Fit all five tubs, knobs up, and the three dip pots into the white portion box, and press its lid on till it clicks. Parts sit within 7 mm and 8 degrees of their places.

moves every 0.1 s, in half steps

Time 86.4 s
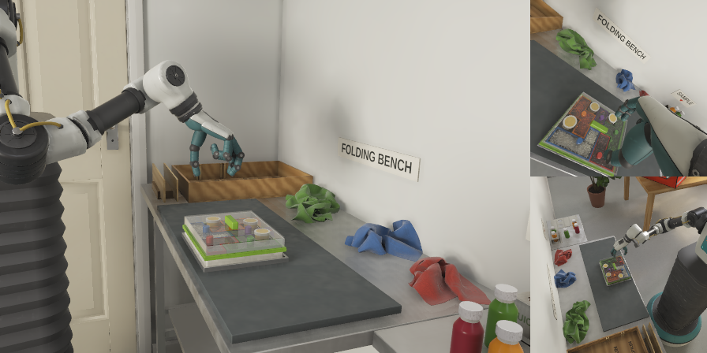C512 R474553512500600500595500530063t515508624i524586626m506585625r490540566l478539559e393534456

hold
R500498504
hold
hold
hold
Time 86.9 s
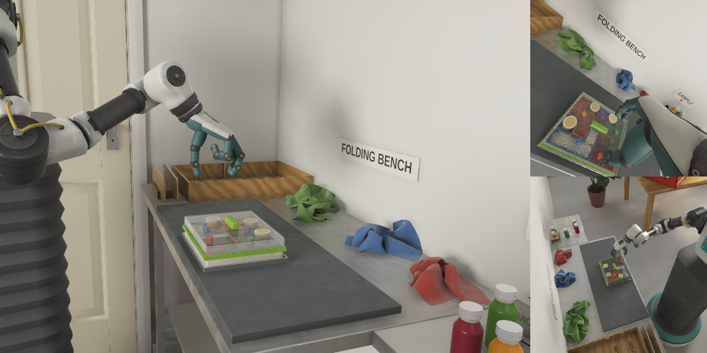C512 R474553512500600500595500530063t515508624i524586626m506585625r490540566l478539559e393534457

hold
hold
hold
hold
hold
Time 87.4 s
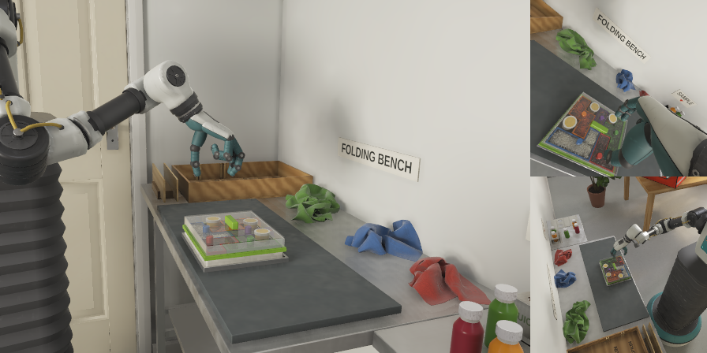C512 R474553512500600500595500530063t515508624i524586626m506585625r490540566l478539559e393534457

done
